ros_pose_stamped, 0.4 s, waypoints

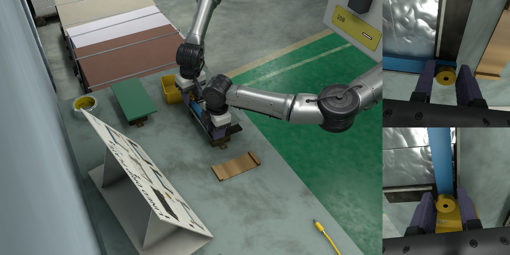R 626 -148 944, 0 0 -100, 99 11 0, 33. L 624 39 942, 0 0 -100, 2 100 0, 33. Base. Camera 1030 737 1806, -29 -63 -72, -90 43 -1
right_pose: {position: {x: 0.6264, y: -0.1482, z: 0.9443}, orientation: {x: -0.666, y: -0.746, z: 0.000, w: 0.003}}
right_gripper: {position: 0.0332}
left_pose: {position: {x: 0.6245, y: 0.0385, z: 0.9417}, orientation: {x: -0.008, y: -1.000, z: 0.002, w: 0.001}}
left_gripper: {position: 0.0332}
base: {forward: 0.0000, left: 0.0000, turn_left: 0.000}

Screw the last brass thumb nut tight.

right_pose: {position: {x: 0.6263, y: -0.1487, z: 0.9446}, orientation: {x: -0.276, y: -0.961, z: 0.000, w: 0.002}}
left_pose: {position: {x: 0.6243, y: 0.0384, z: 0.9410}, orientation: {x: 0.427, y: -0.904, z: 0.002, w: 0.000}}
base: {forward: 0.0000, left: 0.0001, turn_left: 0.000}
